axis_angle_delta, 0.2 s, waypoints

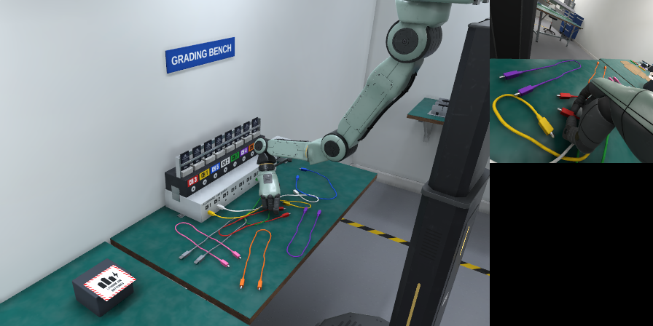R 460 57 -5, -13 -8 -99, -61 79 2, 0, tips 23 45 127, 24 71 129, 8 53 77, -13 50 70. Base. Camera -301 1133 860, 58 -68 -45, -75 -66 2

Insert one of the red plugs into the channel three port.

position: 0.0 0.1 -0.2; rotation: 0.05 0.94 -0.33 0.1; thumb: 0.0 1.1 -0.4; index: 0.2 -1.2 -0.6; middle: 0.0 0.1 -0.1; ring: 0.0 0.1 -0.2
base: 0.0 0.0 0.0
